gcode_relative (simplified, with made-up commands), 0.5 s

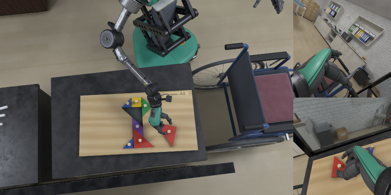R 592 -487 87, 64 26 -73, 38 -92 1, 29, tips 15 17 125, 15 77 125, 6 43 74, -10 40 66, -21 39 59. L 447 244 290, 60 -77 -20, -80 -60 -9, 96, tips 15 12 123, 21 -106 124, 4 -106 125, -13 -107 122, -28 -104 102. Camera 690 -692 1354, -22 17 -96, 61 79 0

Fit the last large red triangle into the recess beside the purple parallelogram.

T1 G91 G1 X11.2 Y2.7 Z-7.4 A0.1 B0.0 C-1.3 S28.6
T2 G91 G1 X0.0 Y0.1 Z0.0
